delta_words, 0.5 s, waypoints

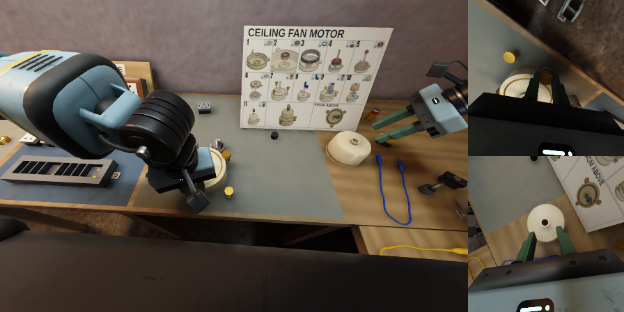R 395 310 292, -48 86 15, 30 0 95, 40. L -94 354 145, 0 100 0, -95 0 -30, 23. Base. Camera 1243, 0 82 57, 100 0 0

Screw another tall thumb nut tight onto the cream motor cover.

R right 0 tipaway 0 L right 0 cw 65 close 23 B500500500
